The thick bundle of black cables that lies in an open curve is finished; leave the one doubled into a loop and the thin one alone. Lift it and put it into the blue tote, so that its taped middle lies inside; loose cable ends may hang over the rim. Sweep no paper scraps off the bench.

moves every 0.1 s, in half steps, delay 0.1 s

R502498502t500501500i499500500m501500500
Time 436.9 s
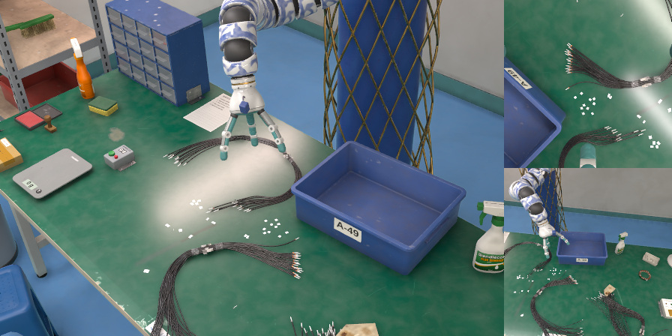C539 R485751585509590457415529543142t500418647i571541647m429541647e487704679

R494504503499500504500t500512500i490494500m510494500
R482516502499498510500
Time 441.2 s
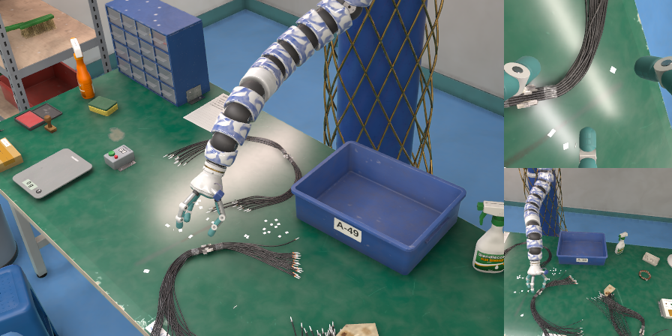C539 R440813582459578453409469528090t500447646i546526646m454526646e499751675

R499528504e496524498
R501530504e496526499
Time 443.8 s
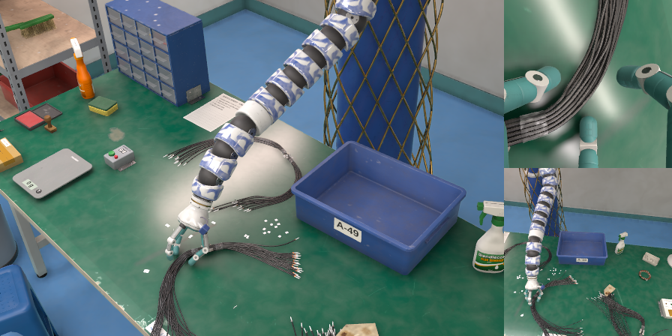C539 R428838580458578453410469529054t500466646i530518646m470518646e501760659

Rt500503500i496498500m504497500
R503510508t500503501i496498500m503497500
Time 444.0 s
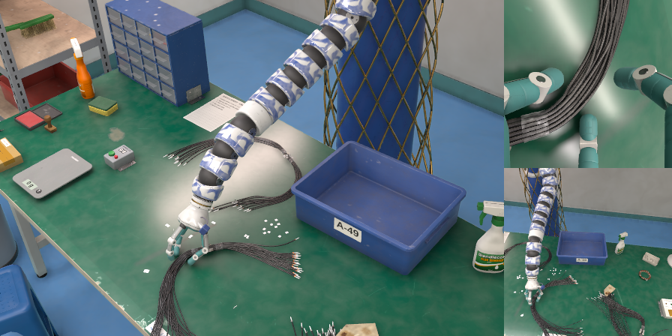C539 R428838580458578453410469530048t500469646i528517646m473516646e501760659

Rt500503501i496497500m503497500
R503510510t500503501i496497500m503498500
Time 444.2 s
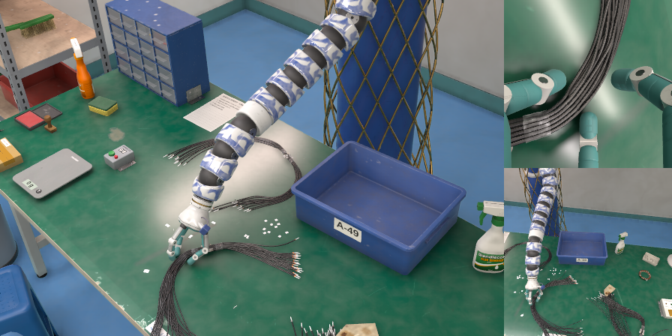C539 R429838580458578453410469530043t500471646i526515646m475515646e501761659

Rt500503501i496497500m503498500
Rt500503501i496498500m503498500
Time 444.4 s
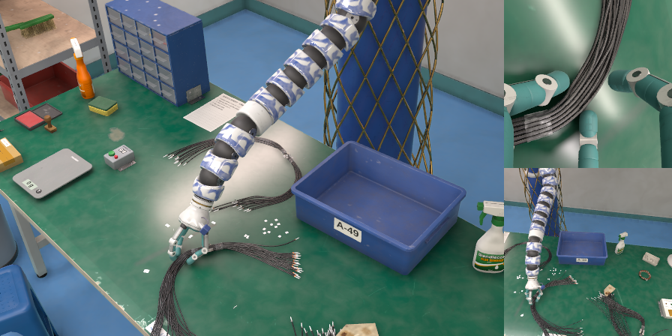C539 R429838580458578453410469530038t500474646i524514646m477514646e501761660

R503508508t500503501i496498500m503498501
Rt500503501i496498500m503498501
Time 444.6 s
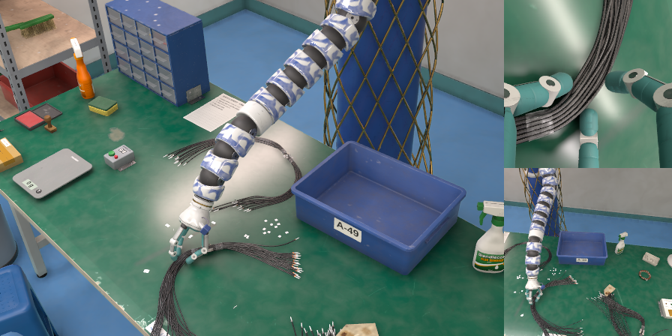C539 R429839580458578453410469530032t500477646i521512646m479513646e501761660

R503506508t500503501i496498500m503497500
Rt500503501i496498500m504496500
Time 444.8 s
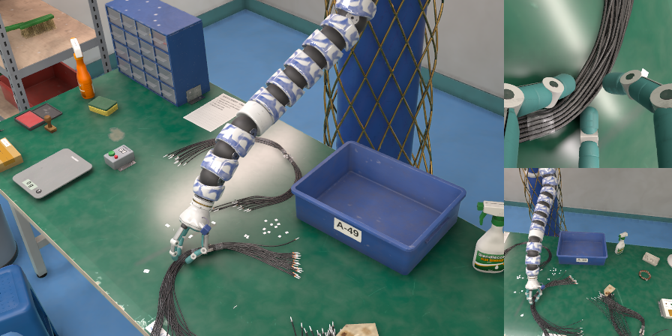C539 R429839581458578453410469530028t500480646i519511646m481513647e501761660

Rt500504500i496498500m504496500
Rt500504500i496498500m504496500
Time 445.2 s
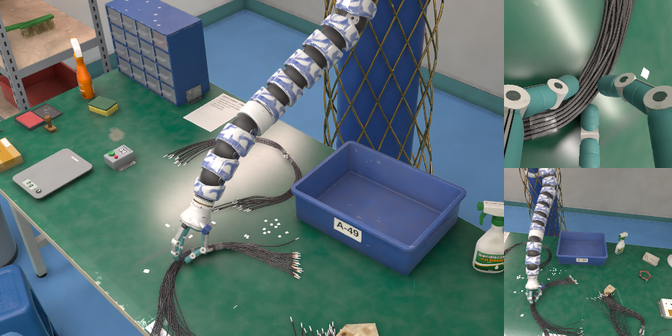C539 R429839581458578453410469530021t500482647i515509647m483512648e501761661

Rt500499500i496497500m501497499
Ri496498500
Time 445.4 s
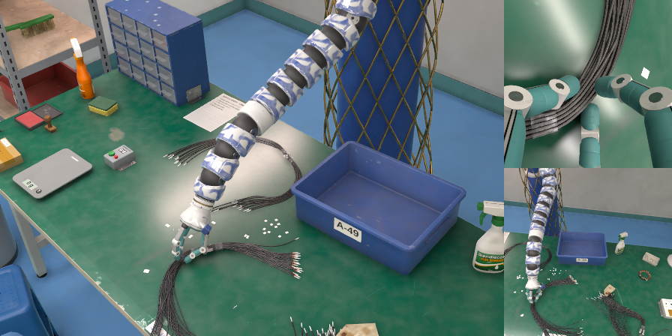C539 R429839581458578453410469530019t500483647i513507647m483512648e501761661

Ri496498500
Ri495498500
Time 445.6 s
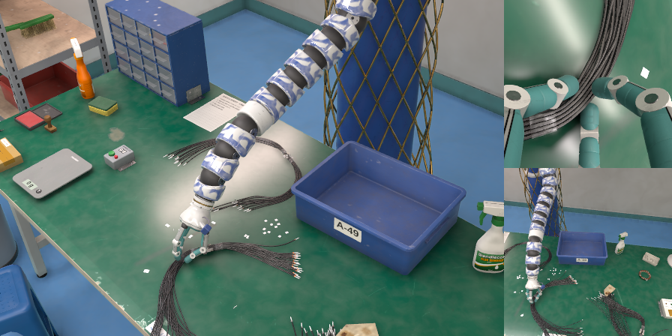C539 R429839581458577453410469530018t500482647i510506647m483512647e501761661

Ri495497500
Ri495497500
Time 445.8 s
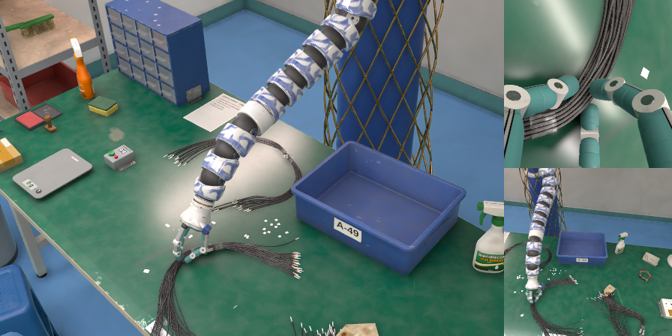C539 R429839581458577453410469530016t500482647i508505647m483512647e501761661

R501502506i495497500
R501500506i495497500
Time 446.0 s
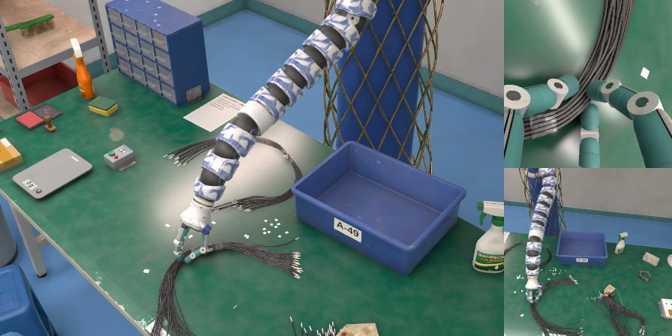C539 R429839581458577453410469530014t500482647i505503647m483512647e501761661

Rt500504498i494497496m506494497
R501498506t500518491i479488483m523485486
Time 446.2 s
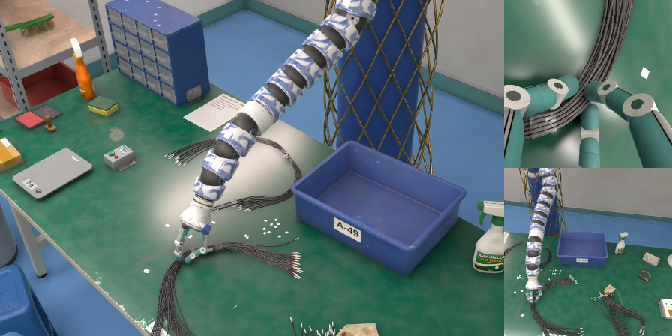C539 R429839581458578453410469530013t500482647i504502648m483512647e501761661

R501496506t500529483i468481467m535478472
R501492504t500532479i464479460m538476466
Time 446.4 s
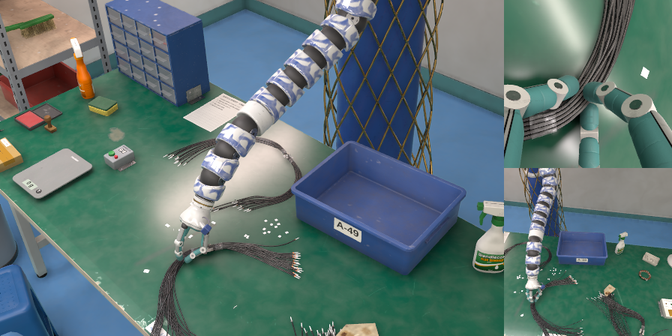C539 R429839581458578453410469530008t500485645i503501646m486510646e501761661

R501490504
R501482504m533479469
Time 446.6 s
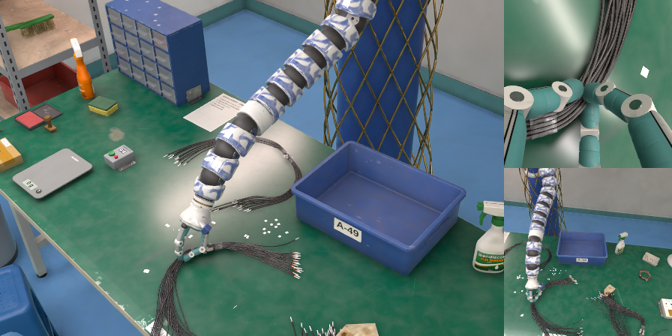C539 R429838581458578453410469529003t500487645i502501646m490508645e501761661

R502470502t500524485i468482467m529481475
R500452502t500519489i473485476m523485482
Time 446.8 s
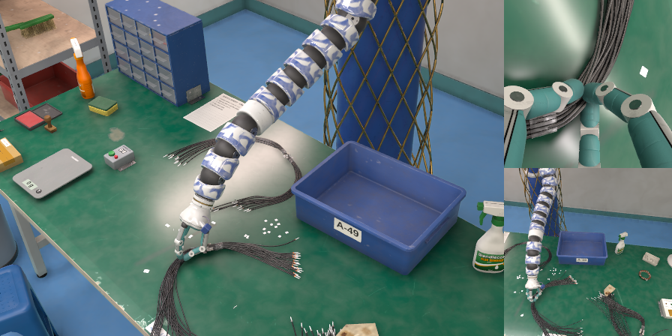C539 R429837581458578454410469530003t500487644i502501646m490508645e501761662

R502436502t500513494i480489484m516489489
R502420502t500512494i481490485m515489490
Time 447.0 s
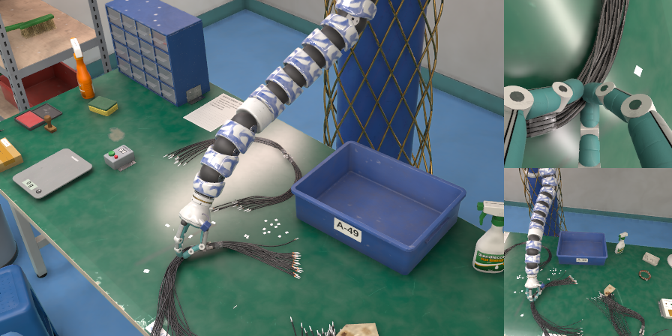C539 R429833581457578453410468530003t500487645i502501646m490508645e500759664

R501402504t500513493i480489484m516488489
R502382500t500517491i476486480m521486485
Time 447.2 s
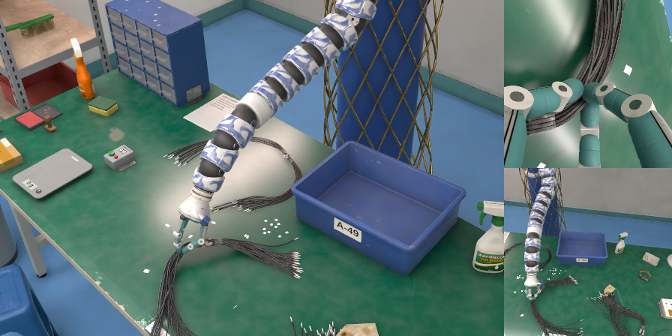C539 R429827581457578454410468530004t500487645i502501646m490508645e498756667

R501374504t500520489i473484475m524484481
R504366502t500523486i470483470m527482477
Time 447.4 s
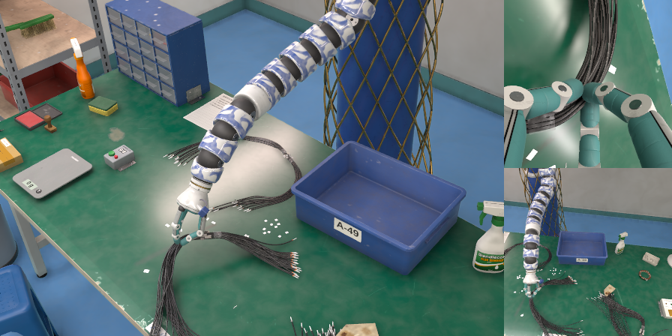C539 R429818581457578454410468530004t500487645i502501646m490508645e496752670

R499364504t500526483i467481465m530480473
R502362500t500528480i464480460m533479468
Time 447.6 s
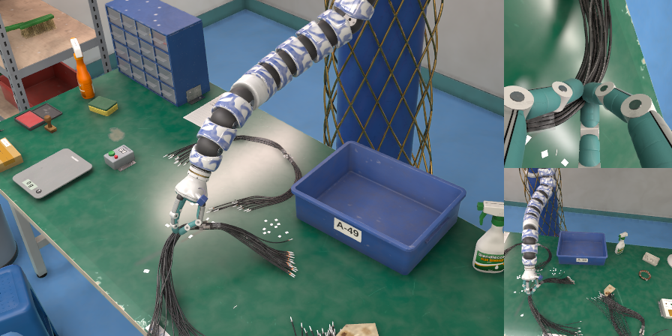C539 R429807581457578454410468530003t500487645i502501646m490508645e493747672

R499362504
R502368502t500528481m532479469
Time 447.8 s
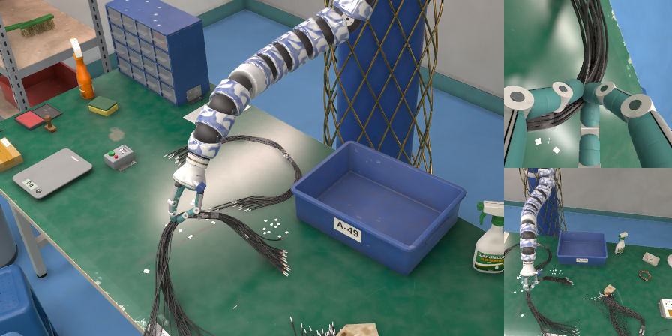C539 R429796581457578454410468530003t500487645i502501646m490508645e491741673

R499378504
R504390502
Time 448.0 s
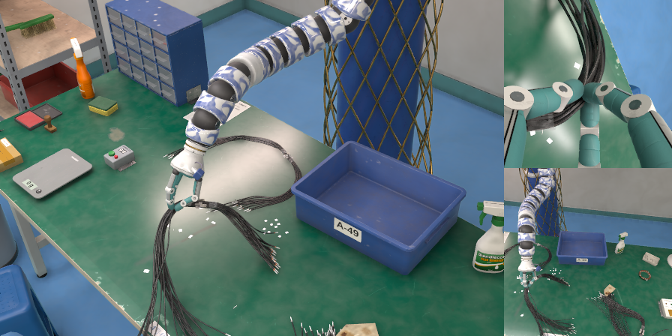C539 R429786581457578454410468530003t500487645i502501646m490508645e489735674

R501402504
R501420504
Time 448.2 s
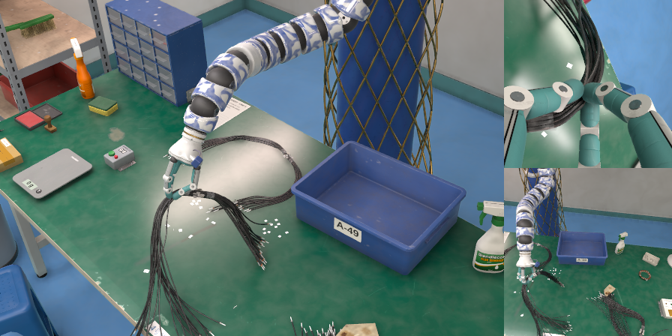C539 R429777581457578454410468530003t500487645i502501646m490508645e487731674

R502448502
R502474502
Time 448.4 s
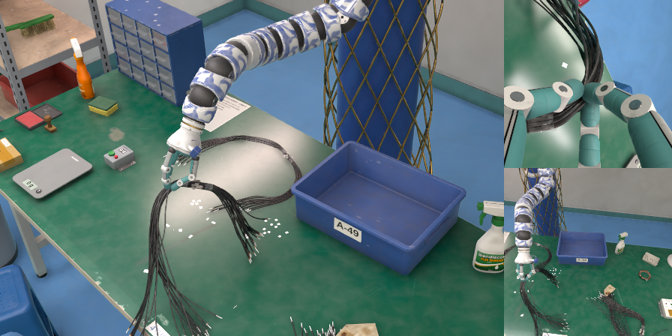C539 R429771581457578454410468530003t500487645i502501646m490508645e487728674

Re493520491
hold
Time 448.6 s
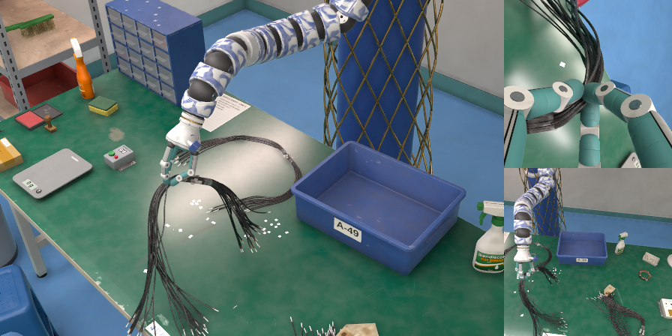C539 R429770581457578454410468530003t500487645i502501646m490508645e486728674

hold
R502494502
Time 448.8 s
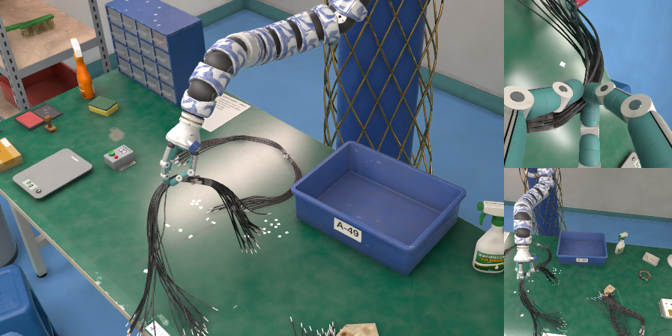C539 R429770581457578454410468530003t500487645i502501646m490508645e486730673

hold
R501496504
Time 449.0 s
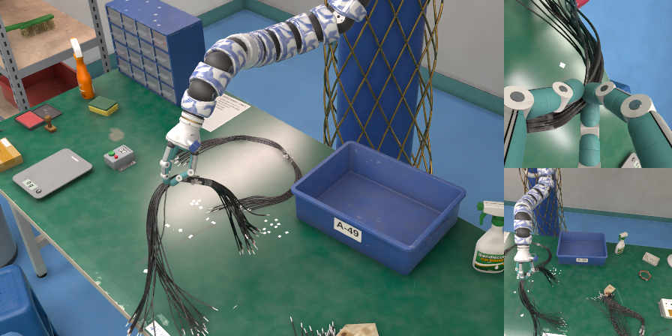C539 R429770581457578454410468530003t500487645i502501646m490508645e486730673

hold
hold
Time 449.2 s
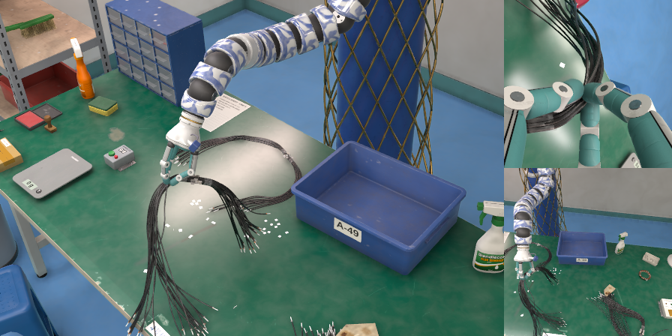C539 R429770581457578454410468530003t500487645i502501646m490508645e486730674

hold
R502496502
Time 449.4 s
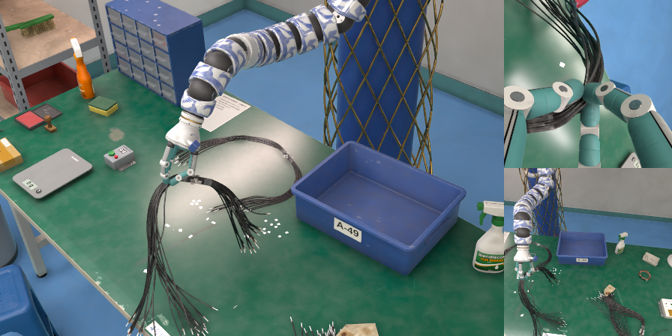C539 R429770581457578454410468530003t500487645i502501646m490508645e486730674

R502488502
R502478502e499484496
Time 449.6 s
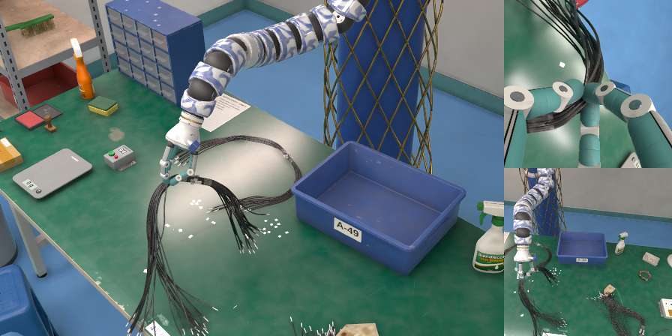C539 R429770581457578454410468530003t500487645i502501646m490508645e486730674

R501462504e498468498
R501446504e499450496
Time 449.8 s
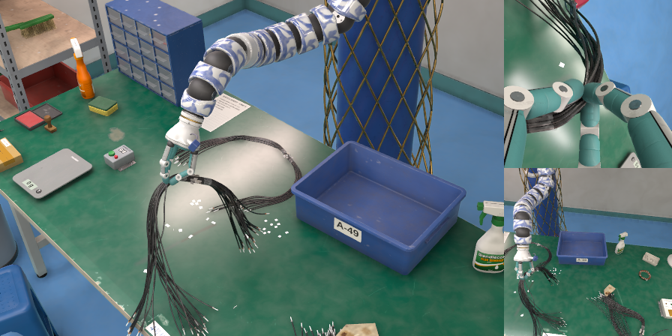C539 R429768581457578454410468530003t500487645i502501646m490508645e485728673

R504434502e497442496
R504430502e497438496
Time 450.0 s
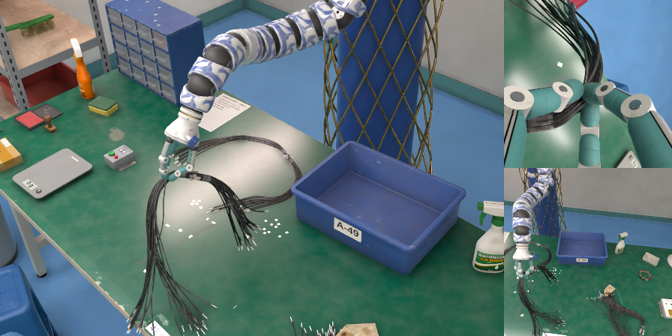C539 R429764581458578454410468530003t500487645i502501646m490508645e485724674

R502430502e497440496
R502434502e499440496
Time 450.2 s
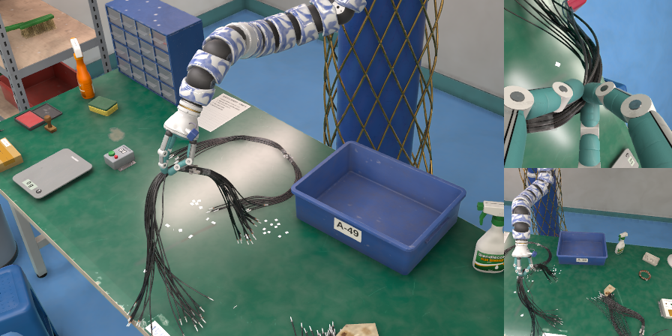C539 R429758581458578454410468530003t500487645i502501646m491508645e485718673

R502454502e500458498
R502456502e502456498
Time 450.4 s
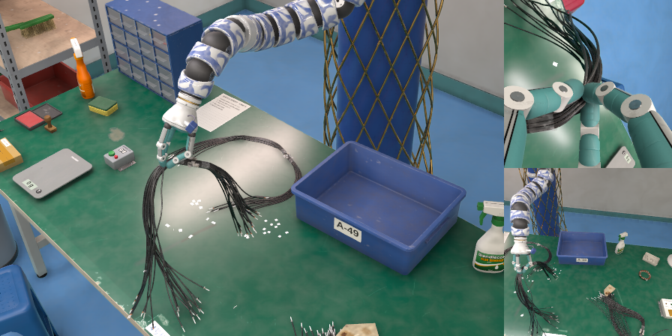C539 R429753581458578454410468530003t500487645i502501646m491508645e485714673

R501448504e498448498
R501440504e498444498
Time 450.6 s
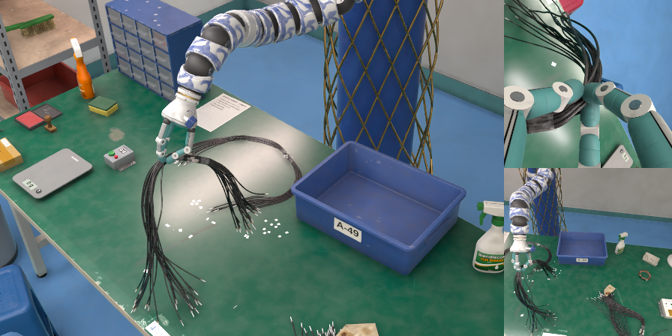C539 R429750581458578454410468530003t500487645i502501646m491508645e485711673

R503434504e498442498
R502438502e501442496
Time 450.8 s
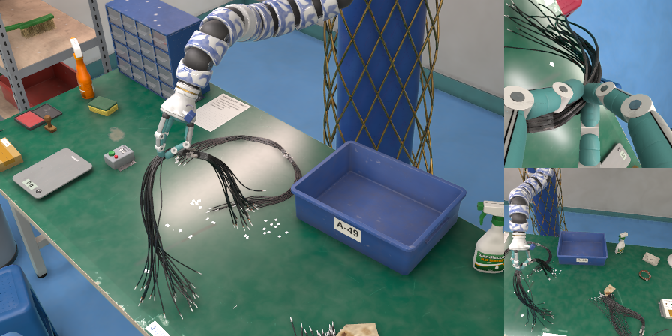C539 R429745581458578454410468530003t500487645i502501646m491508645e485706674

R502438502e499442496
R502438502e501440496
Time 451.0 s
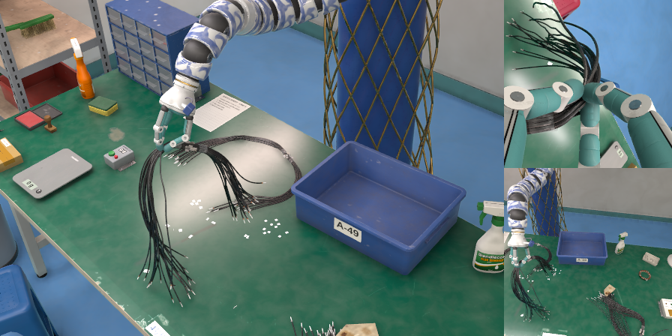C539 R429741581458578454410468530003t500487645i502501646m491508645e485701673

R504434502e500438498
R503436504e498440498
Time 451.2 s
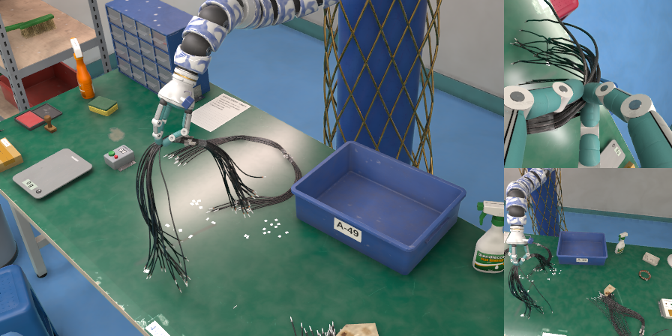C539 R429736581458578454410468530003t500487645i502501646m491508645e485696673

R503444504e498446498
R501458504e500456498
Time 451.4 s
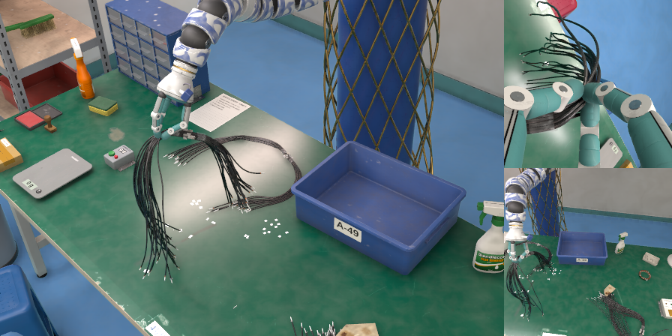C539 R429731581458578454410468530003t500487645i502501646m491508645e485691674

R502474502
hold
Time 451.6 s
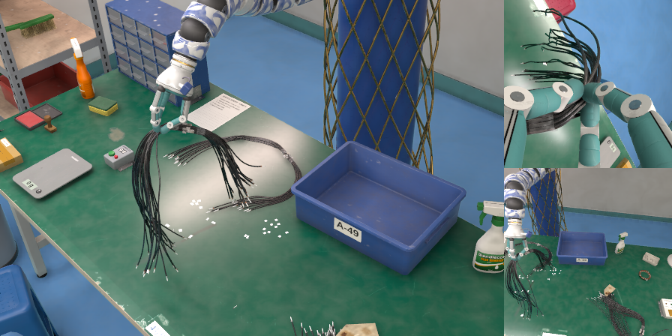C539 R429728581458578454410468530003t500487645i502501646m491508645e486688674

hold
hold
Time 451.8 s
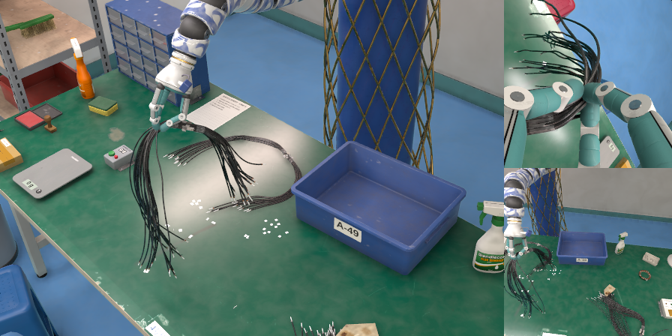C539 R429727581458578454410468530003t500487645i502501646m491508645e486688673

hold
hold
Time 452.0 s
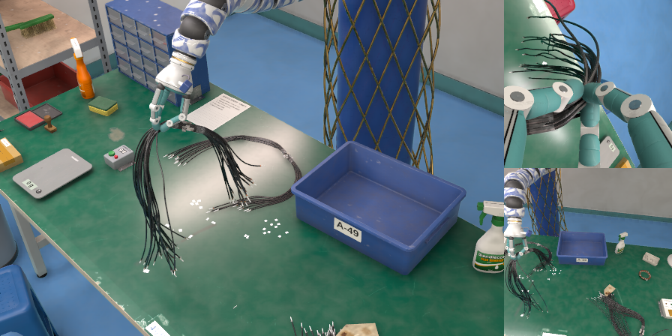C539 R429727581458578454410468530003t500487645i502501646m491508645e486688673

hold
hold
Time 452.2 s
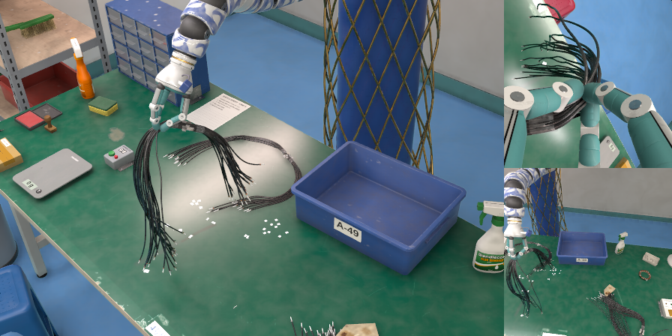C539 R429727581458578454410468530003t500487645i502501646m491508645e486688673

hold
hold
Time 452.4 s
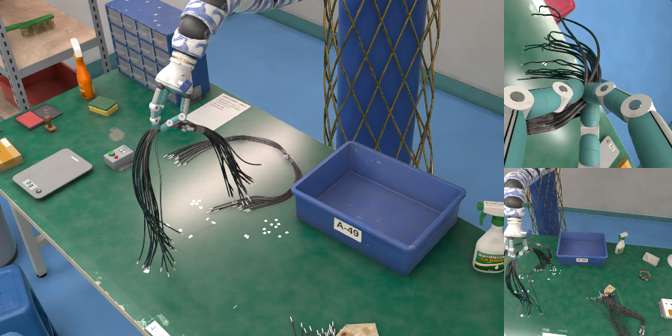C539 R429727581458578454410468530003t500487645i502501646m491508645e486688673

hold
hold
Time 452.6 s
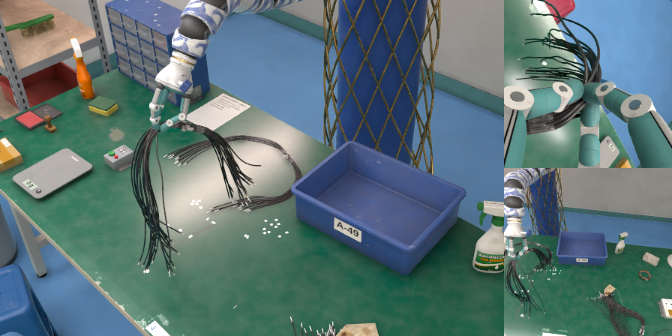C539 R429727581458578454410468530003t500487645i502501646m491508645e486688673

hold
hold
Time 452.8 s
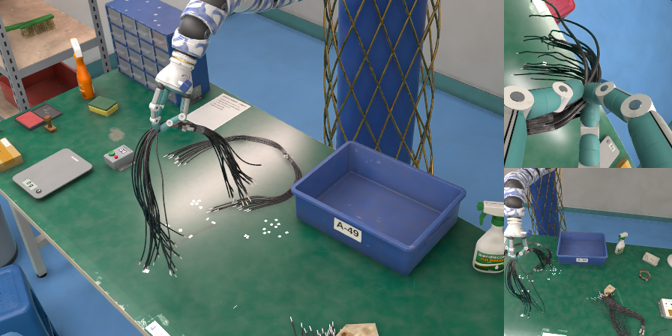C539 R429727581458578454410468530003t500487645i502501646m491508645e486688673

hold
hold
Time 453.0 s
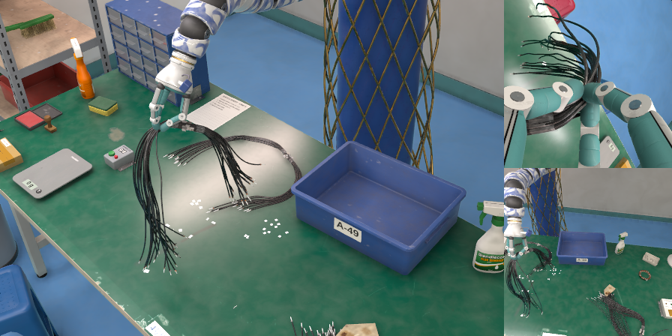C539 R429727581458578454410468530003t500487645i502501646m491508645e486688673

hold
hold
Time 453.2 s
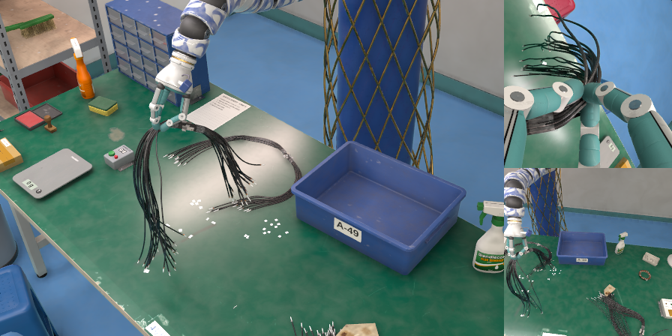C539 R429727581458578454410468530003t500487645i502501646m491508645e486688673

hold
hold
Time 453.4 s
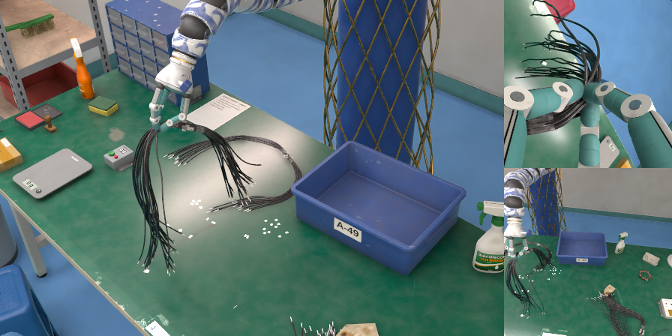C539 R429727581458578454410468530003t500487645i502501646m491508645e486688673

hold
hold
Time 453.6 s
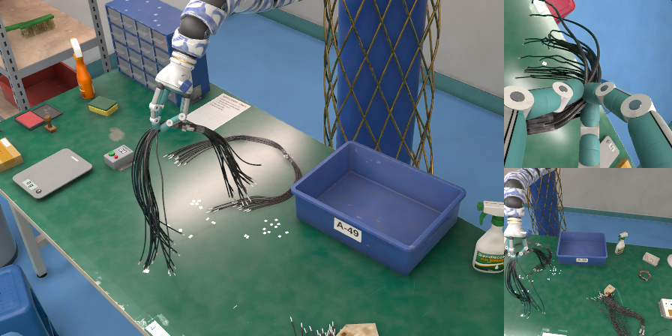C539 R429727581458578454410468530003t500487645i502501646m491508645e486688673

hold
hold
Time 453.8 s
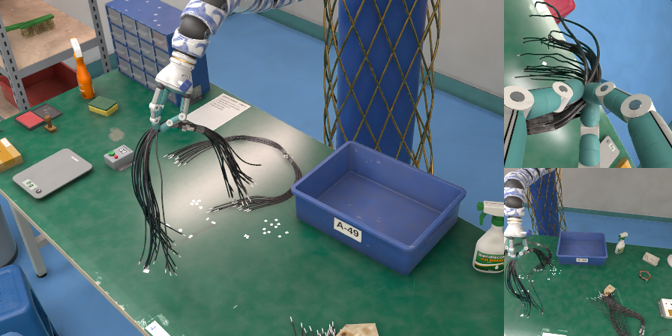C539 R429727581458578454410468530003t500487645i502501646m491508645e486688673

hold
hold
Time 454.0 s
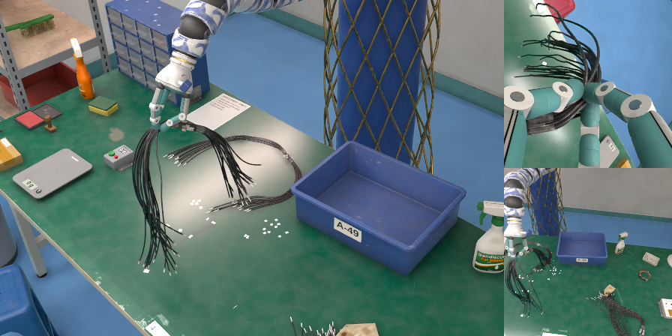C539 R429727581458578454410468530003t500487645i502501646m491508645e486688673

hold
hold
